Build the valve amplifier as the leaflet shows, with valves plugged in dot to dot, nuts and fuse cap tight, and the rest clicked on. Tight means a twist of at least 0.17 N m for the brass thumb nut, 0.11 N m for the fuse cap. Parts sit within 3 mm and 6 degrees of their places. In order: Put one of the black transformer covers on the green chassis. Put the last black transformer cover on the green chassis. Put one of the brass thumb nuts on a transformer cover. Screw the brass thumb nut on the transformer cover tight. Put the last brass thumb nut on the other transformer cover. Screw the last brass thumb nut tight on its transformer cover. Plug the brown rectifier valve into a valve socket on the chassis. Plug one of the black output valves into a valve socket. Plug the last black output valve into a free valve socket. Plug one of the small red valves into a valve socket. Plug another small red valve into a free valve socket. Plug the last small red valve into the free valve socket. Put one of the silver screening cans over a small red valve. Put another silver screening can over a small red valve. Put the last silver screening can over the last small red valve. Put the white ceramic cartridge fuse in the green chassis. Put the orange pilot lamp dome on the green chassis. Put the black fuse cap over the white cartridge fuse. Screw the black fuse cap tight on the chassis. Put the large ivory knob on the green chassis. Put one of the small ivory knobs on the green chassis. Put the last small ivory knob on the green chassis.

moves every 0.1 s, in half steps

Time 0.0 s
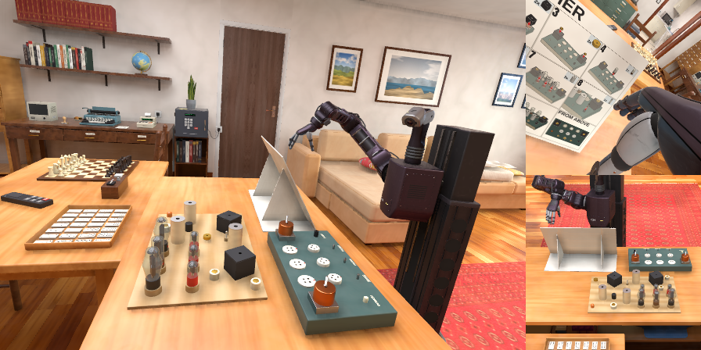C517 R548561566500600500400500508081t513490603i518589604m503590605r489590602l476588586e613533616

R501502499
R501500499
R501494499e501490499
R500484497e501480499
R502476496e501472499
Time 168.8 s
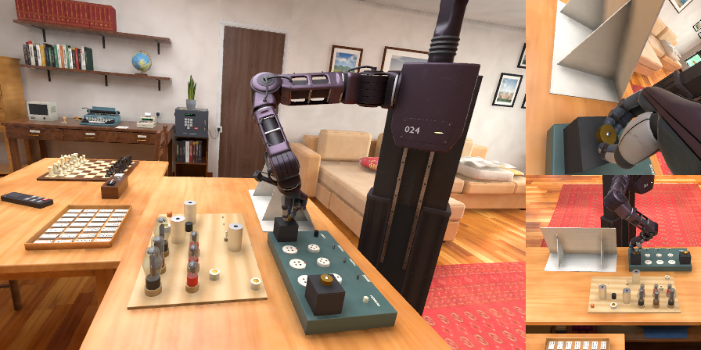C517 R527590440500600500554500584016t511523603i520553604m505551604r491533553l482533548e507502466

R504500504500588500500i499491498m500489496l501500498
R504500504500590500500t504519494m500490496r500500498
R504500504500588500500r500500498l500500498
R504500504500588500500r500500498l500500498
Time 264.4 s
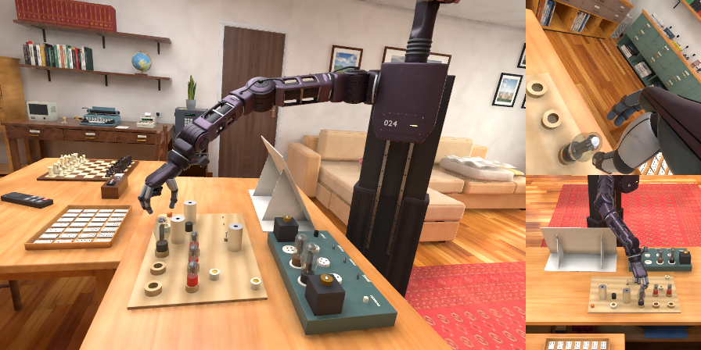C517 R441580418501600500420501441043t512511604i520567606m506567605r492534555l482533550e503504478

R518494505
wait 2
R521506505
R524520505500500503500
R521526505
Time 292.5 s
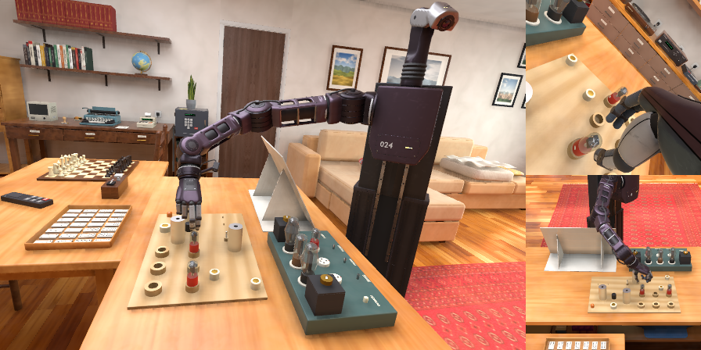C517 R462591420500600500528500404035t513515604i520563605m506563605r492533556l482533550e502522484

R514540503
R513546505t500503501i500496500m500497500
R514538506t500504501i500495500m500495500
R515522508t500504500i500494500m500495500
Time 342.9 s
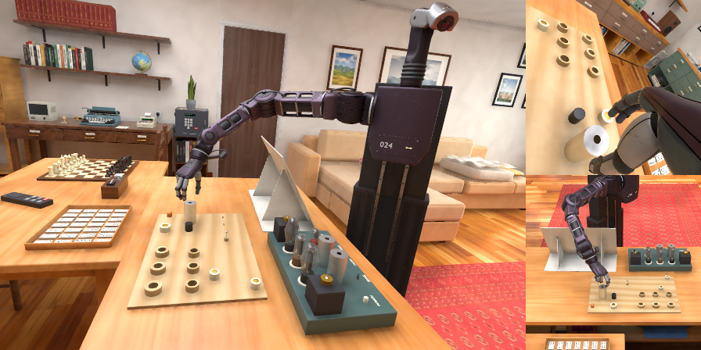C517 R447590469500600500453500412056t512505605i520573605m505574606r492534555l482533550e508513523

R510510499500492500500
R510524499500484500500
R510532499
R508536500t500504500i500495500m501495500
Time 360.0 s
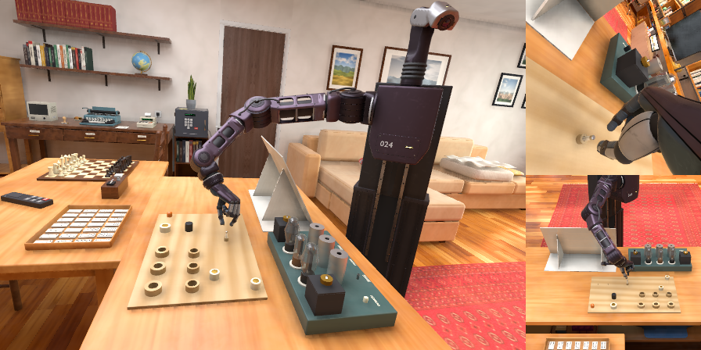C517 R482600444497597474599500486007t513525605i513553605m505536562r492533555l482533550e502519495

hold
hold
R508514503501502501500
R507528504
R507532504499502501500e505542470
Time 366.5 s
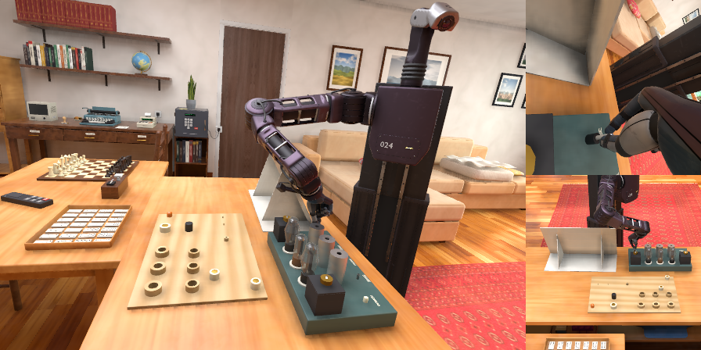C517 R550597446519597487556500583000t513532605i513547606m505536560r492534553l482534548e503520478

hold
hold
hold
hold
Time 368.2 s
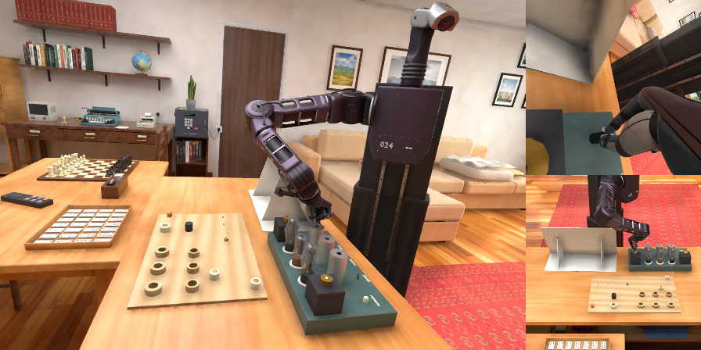C517 R550599446521597487556499583000t513532605i513547606m505536560r492534553l482534548e503522479

Rt500501500i500499500
Rt500498500i500502500
Rt500496500i499504500
Rt500492499i499508499m500500501r500500501l500500501
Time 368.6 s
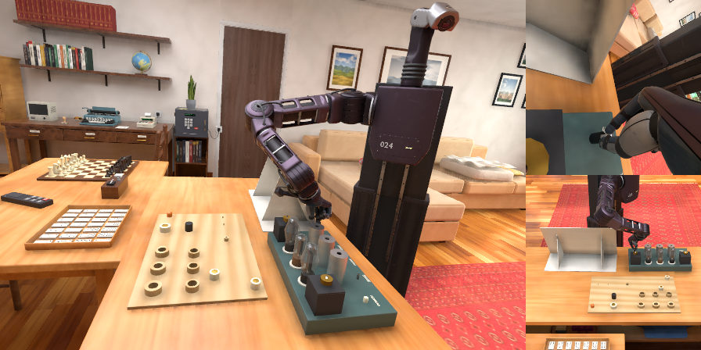C517 R550599446521597487556499583000t512530605i513549606m505536560r492534553l482534548e503522479

Rt500494500i499506500
Rt500497500m500500502r500500501
Ri500501500r500500501l500500501
hold
R504496502
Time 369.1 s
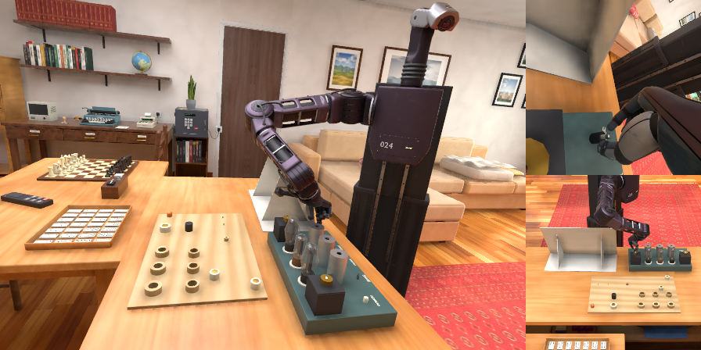C517 R550599446521597487556499583008t512525605i513554605m505536562r492534555l482534549e503522479

R504488502r500500501
R504480502
R504476502l501499500
R504480502
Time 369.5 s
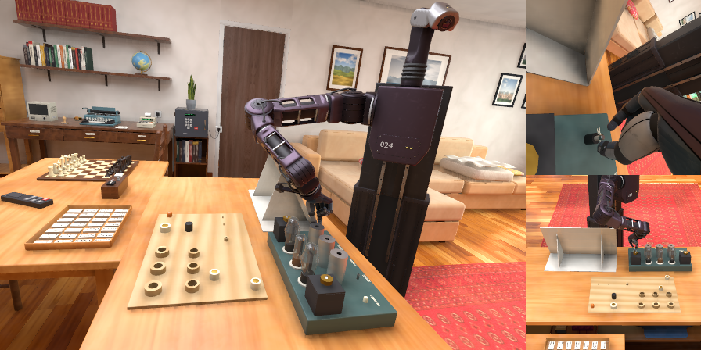C517 R550596446521597487556500583008t512525605i513554605m505536562r492534556l482533550e502520480

hold
hold
hold
hold
Rt500496501i500505501m500500504
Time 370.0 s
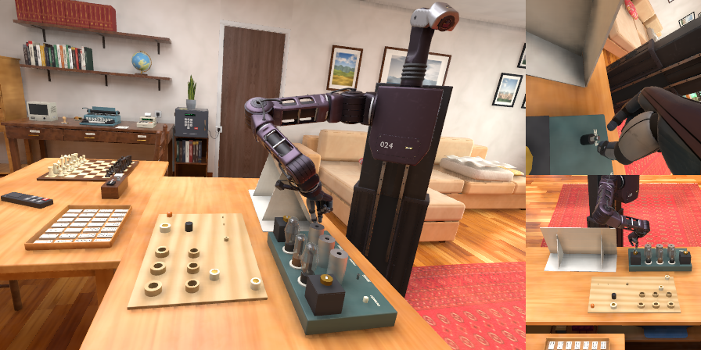C517 R550594446521597487556499583008t512525605i513554605m505536563r492534556l482533550e502520480

Rt500486502i500517502m499503517
Rt500474500i504527500m499521535
Rt500471498i505526498m500541536
Rt500478497i504518497m501548522
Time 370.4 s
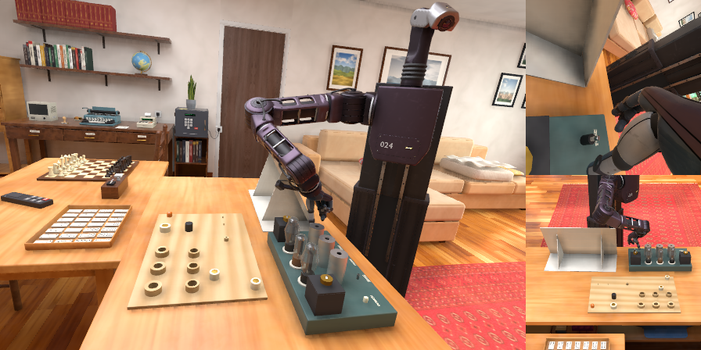C517 R550594446521597487556499583065t512497605i517584606m504565603r492534556l482533550e502520480

Ri504509498m501531506
Rm501516500
hold
hold
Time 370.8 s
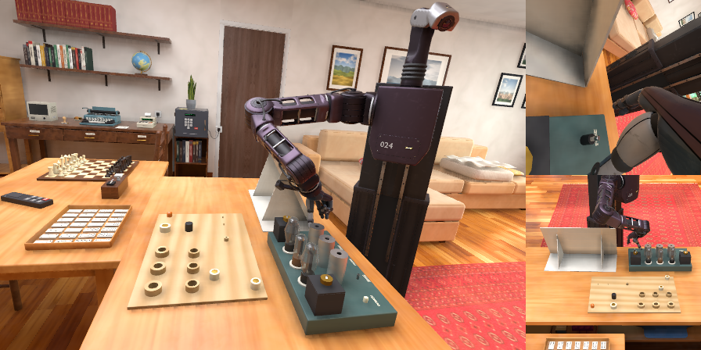C517 R550594446521597487556499583081t512490603i520589604m505589605r492534556l482533550e502520480

R503476500501502501500t500509501i500495501m500493500e495480510
R501454501501508501500t500516501i500488501m500488500
R501446501501520501500t500515500i500487500m500488500
R500454503501532501500t500512500i500489500m500488500
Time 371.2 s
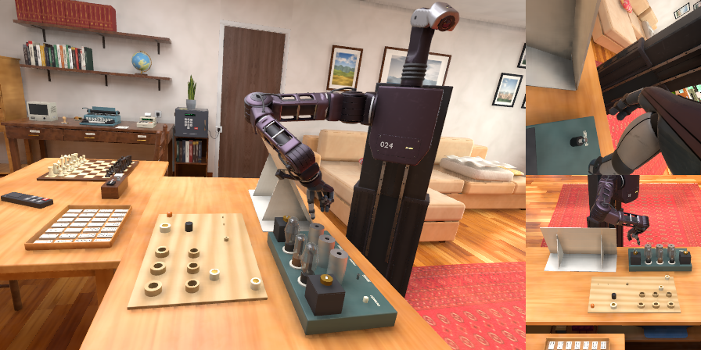C517 R550585446519597486563499577059t512505604i520576605m505577605r492534556l482533550e501516483

R493456501501540501500t500513500i500489500m500488500
R486460502501542501500t500508500i500488500m500488500
R476470504503540503500t500506500i500494500m500495500
R467482503503540503500t500503500i500495500m500495500
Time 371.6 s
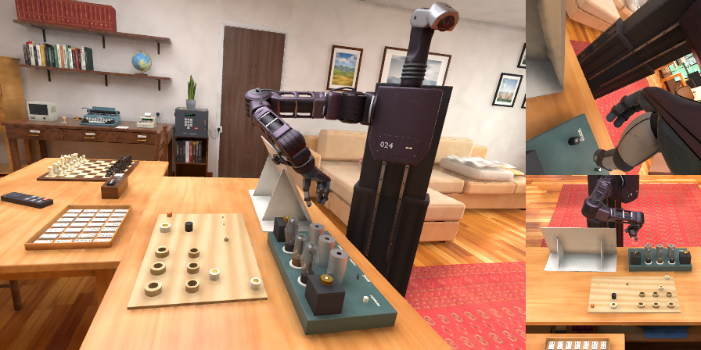C517 R546578446514597482581499559038t512515604i520565605m505565605r492534556l482533550e501513495

R462492503503540503500i500499500m500499500r500500499
R459500503501540501500i500499500m500499500r500500498l500500499
R457506504501540501500i500498500m500499500r500499500l500500501
R457508504503540500500t500502500m500498500r500500499l500500499
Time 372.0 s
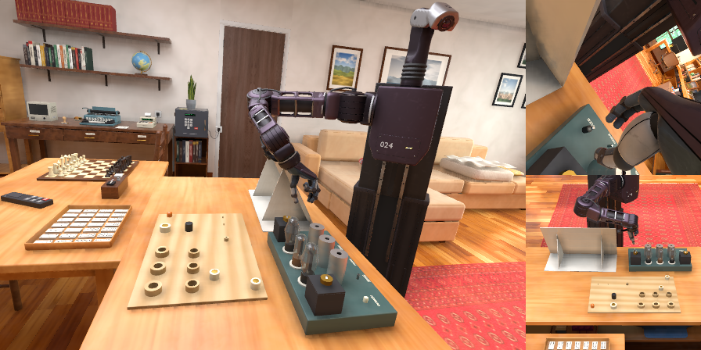C517 R536578447507598481595499531034t512517604i520562605m505563605r492533555l482533550e502512505

R457510504503540500500m500499500r500500501l500500501
R460510505503540503500t501500500i500501500m500499500
R460510505503540503500t500499500i500501500
R459510506501542501500
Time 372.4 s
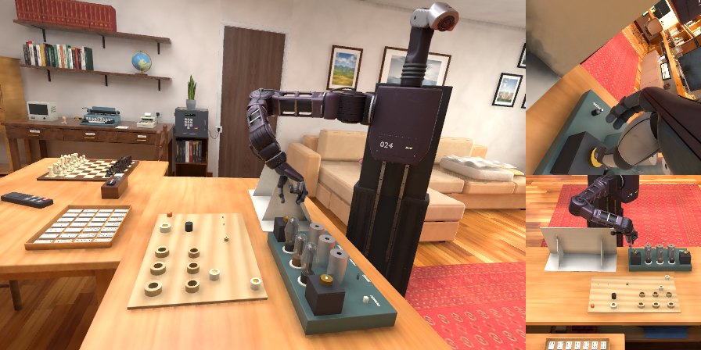C517 R527579448501598482600499503032t513517604i520562605m505562605r492534556l482533550e504512513

R459510506503542500500
R459510506503540500500
R462510506503538500500
R460510507501540501500
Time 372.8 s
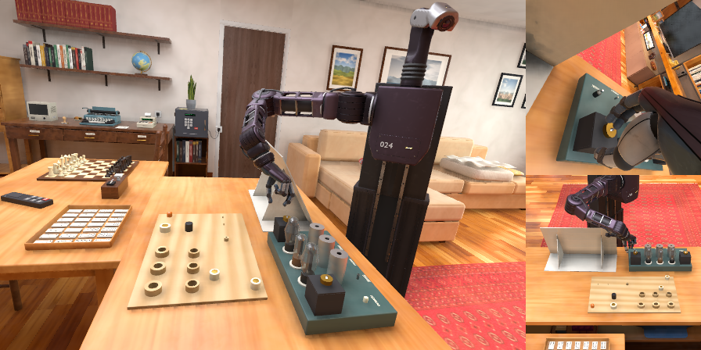C517 R518581449497599484597499475033t513517604i520562605m505562605r492534556l482533550e506512519

R460508507503540500500
R460508507503540500500
R460510507503540500500
R460510507503540500500
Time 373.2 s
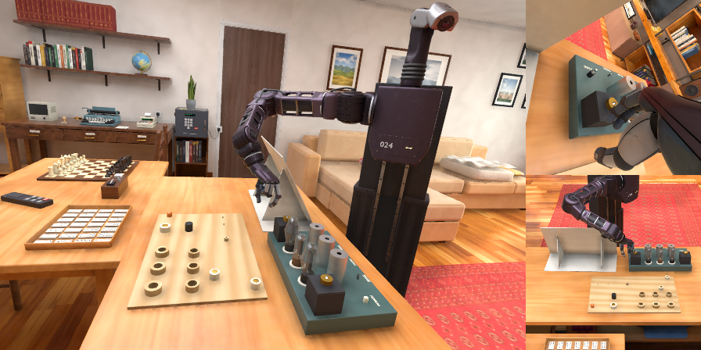C517 R508583450493599487586499449033t513517604i520562605m505562605r492534556l482533550e508512524

R460510507503540500500
R462508509503540500500
R460510510501540499500
R460508510501542499500
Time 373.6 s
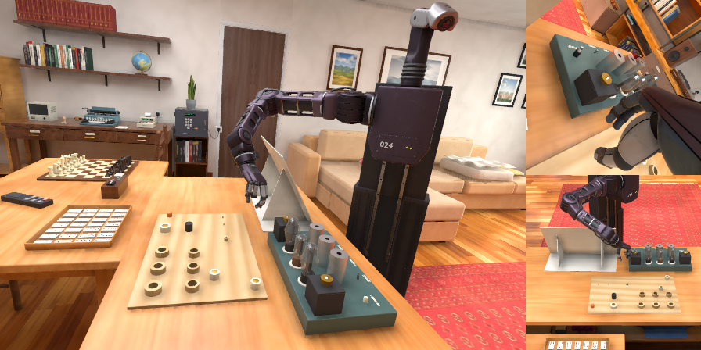C517 R499585452491599491569499427033t513517604i520562605m505562605r492534556l482533550e510512527

R460508510501542499500
R460508510501540501500
R461510512501540499500
R463508510501540499500
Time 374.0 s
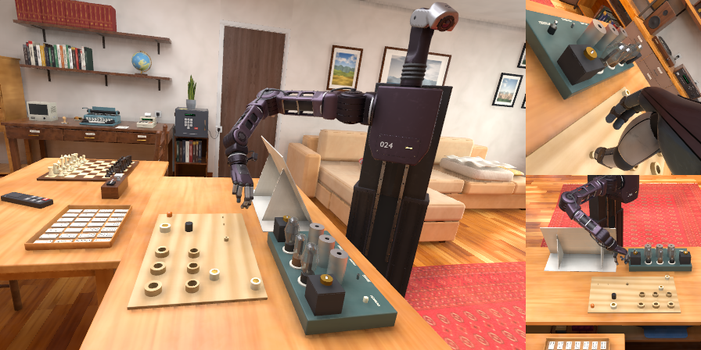C517 R490587454490599494545499411033t513517604i520562605m505562605r492534556l482533550e511511529

R463508510501540499500
R463508510501540499500
R461508512501540499500
R461506512501540499500
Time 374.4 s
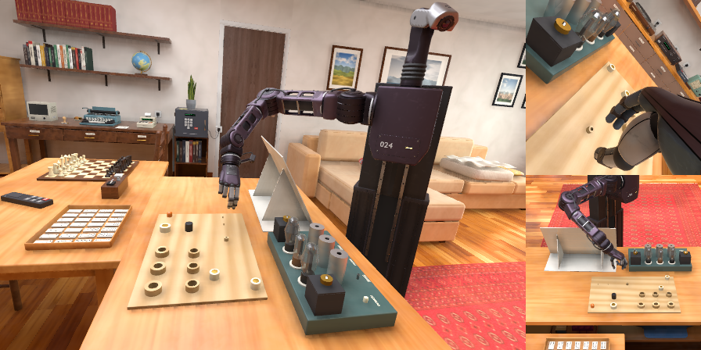C517 R481589456491600498519500402033t513517604i520562605m505562605r492534556l482533550e511511529

R463506513501540499500
R464508512500540500500
R464508512500540500500
R464508512500540497500
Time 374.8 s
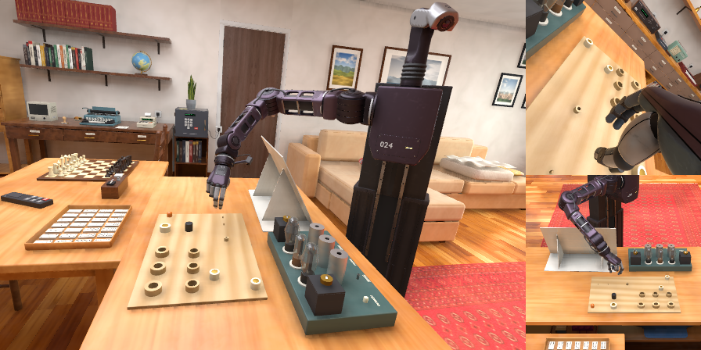C517 R472591459492600500491500400033t513517604i520562605m505562605r492534556l482533550e511511529

R464506512500542497500
R466508513501540499500
R466506513500540500500
R467506512499540499500
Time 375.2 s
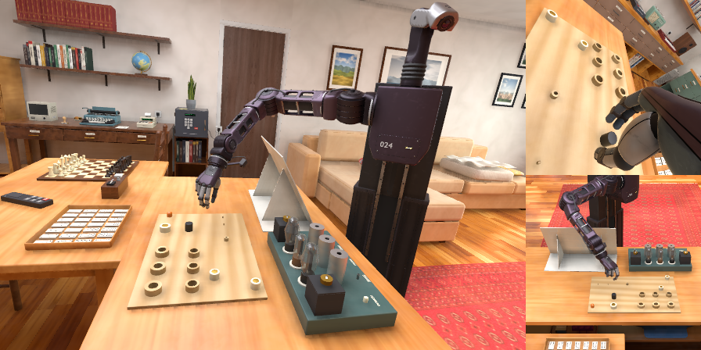C517 R463592462494600502464500407033t513517604i520562605m505562605r492534556l482533550e510511528

R468508513500542497500
R468508513500542497500
R468508513499540499500
R468508513500540500500
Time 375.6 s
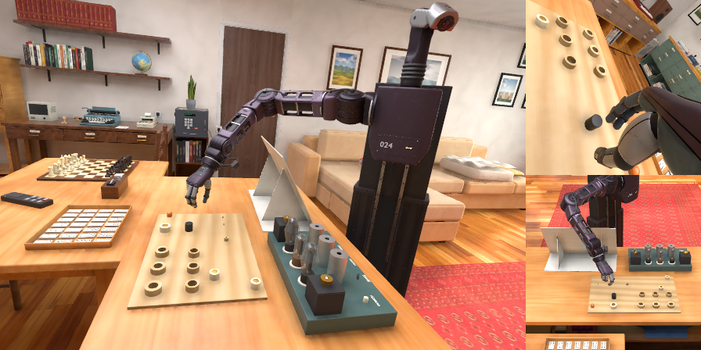C517 R454594465497600503439500421033t513517604i520562605m505562605r492534556l482533550e509512525

R470510515500542500500
R470510518499542499500
R470510518499542499500
R468510519499542499500
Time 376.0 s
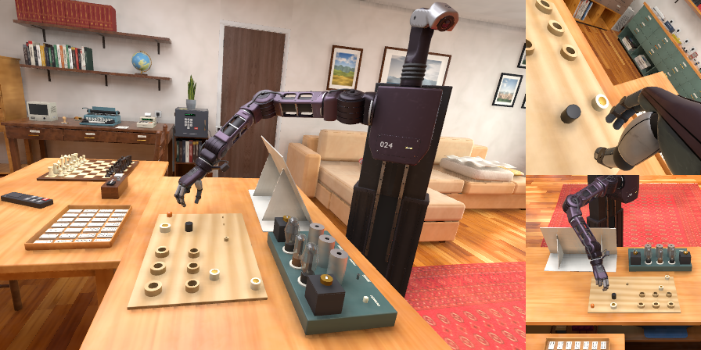C517 R446596468499600503419501441033t513517604i520562605m505562605r492534556l482533550e507513522

R470508518500540500500e483514456
R471510519500540500500e483514453
R470508520500542500500e482516449
R470510520499542499500e483522444
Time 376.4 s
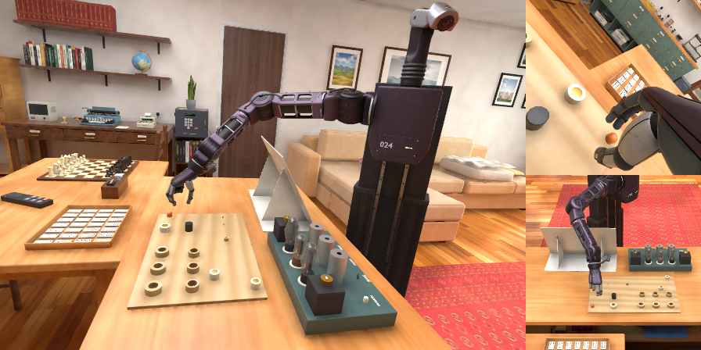C517 R437598472501600502406502466033t513517604i520562605m505562605r492534556l482533550e505515517

R471512519497540500500e482520437
R475516521499540501500e485526437
R477514519499536501500e486530436
R482514519500530500500
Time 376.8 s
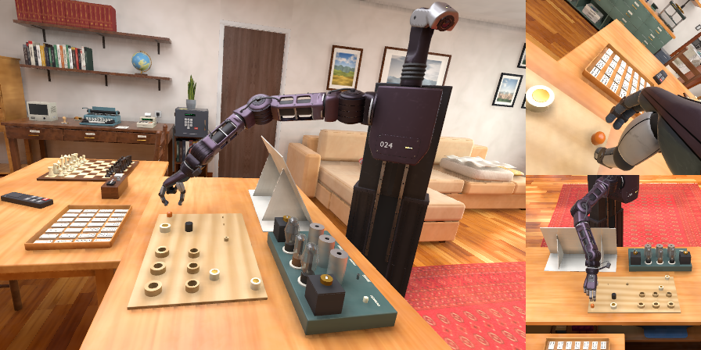C517 R430601476502600500400502492033t513517604i520562605m505562605r492534556l482533550e504518510

R494508511500518500500
hold
hold
hold
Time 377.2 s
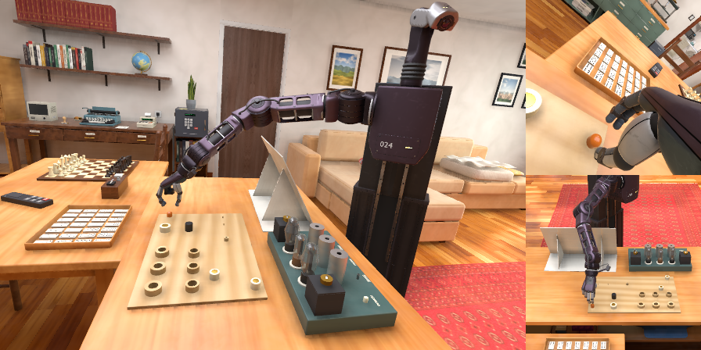C517 R428602476502600500400502497033t513517604i520562605m505562605r492534556l482533550e503519506

hold
hold
R517496500
hold
R517494500
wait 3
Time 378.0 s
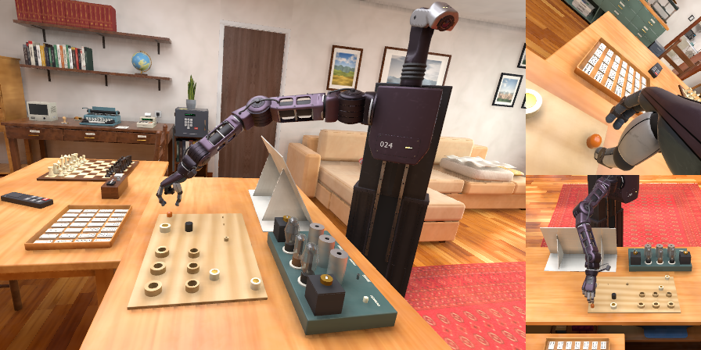C517 R428602476501600500400501497033t513517604i520562605m505562605r492534556l482533550e503519506

R510502505
R504504507
hold
R514498503
